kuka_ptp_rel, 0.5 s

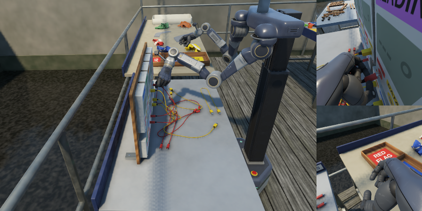R joints 88 37 -44 108 45 -80 40, 457 -466 244, 49 38 -79, 64 -76 3, 14, tips 17 27 106, 17 68 108, 6 43 74, -10 41 66, -21 39 60. L joints -17 50 -10 60 -42 -100 117, 651 149 181, 52 6 -85, 6 -100 -4, 1, tips 17 -36 106, 18 -60 108, 6 -45 62, -10 -43 55, -22 -42 50. Torso joints 613. Base. Camera 562 1380 809, 5 -85 -53, -100 -4 -3

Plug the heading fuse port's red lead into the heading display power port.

R: PTP_REL {A1 -0.03, A2 0.01, A3 -0.01, A4 -0.07, A5 -0.01, A6 0.04, A7 -0.01}
R: GRIP(13.4)
L: PTP_REL {A1 0.00, A2 0.87, A3 0.07, A4 -0.37, A5 0.02, A6 -0.29, A7 -0.44}
L: GRIP(0.0)
L: SET_thumb({thumb_x 0.0, thumb_y -2.4, thumb_z -1.5})
L: SET_index({index_x 0.9, index_y 2.4, index_z -0.9})
L: SET_middle({middle_x 0.0, middle_y 0.0, middle_z 1.1})
L: SET_little({little_x 0.7, little_y 0.0, little_z 1.1})
